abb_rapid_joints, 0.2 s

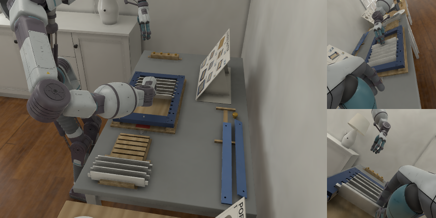R joints 58 54 -84 107 138 -30 -94, 480 -38 870, 2 52 -85, 0 85 52, 0, tips 21 48 153, 29 69 154, 6 69 154. L joints 45 107 -69 128 122 -32 -66, 342 432 992, 1 0 -100, -46 89 0, 50, tips 22 -23 153, 29 -93 155, 6 -93 154. Torso joints 555. Base. Camera 757 -1329 1736, -13 80 -59, 99 16 0
T_ROB_R: MoveAbsJ [58.2,54.4,-84.4,106.8,138.2,-29.9,-93.6], vmax, fine, tool0;
T_ROB_R: g_MoveTo 0.0;
T_ROB_R: Set_thumb [21.1,48.5,153.0];
T_ROB_R: Set_index [29.4,68.6,153.9];
T_ROB_R: Set_middle [6.0,69.0,154.3];
T_ROB_L: MoveAbsJ [45.4,106.8,-68.6,128.2,122.1,-31.6,-66.5], vmax, fine, tool0;
T_ROB_L: g_MoveTo 49.6;
T_ROB_L: Set_thumb [21.5,-23.0,152.7];
T_ROB_L: Set_index [29.3,-92.7,154.7];
T_ROB_L: Set_middle [5.5,-93.3,154.1];
Set_torso [555.2];
Set_base [0.0,0.0,0.0];

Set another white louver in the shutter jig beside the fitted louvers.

T_ROB_R: MoveAbsJ [58.2,53.4,-85.3,105.9,138.8,-29.1,-94.8], vmax, fine, tool0;
T_ROB_R: Set_thumb [24.1,75.6,142.0];
T_ROB_R: Set_index [29.0,51.3,146.3];
T_ROB_R: Set_middle [6.6,58.9,149.4];
T_ROB_L: MoveAbsJ [45.5,106.9,-68.6,128.2,122.2,-31.6,-66.5], vmax, fine, tool0;
T_ROB_L: g_MoveTo 49.9;
T_ROB_L: Set_thumb [21.6,-23.1,152.8];
